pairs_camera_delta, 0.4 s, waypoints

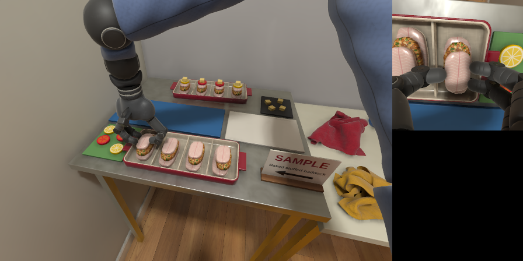R -171 36 602, 1 75 67, -98 -13 16, 33, tips 0 -29 159, 15 27 160, -15 27 160. Base. Head -2 41. Camera 474, 0 -75 -66

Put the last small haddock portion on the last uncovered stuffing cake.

position x=+0 y=+1 z=+0 rotation rx=+0.0 ry=+0.0 rz=+0.0 grip=+1 thumb thumb_x=+0 thumb_y=-2 thumb_z=+0 index index_x=+0 index_y=+1 index_z=+0 middle middle_x=+0 middle_y=+1 middle_z=+0 | base forward=+0 left=+0 turn_left=+0.0
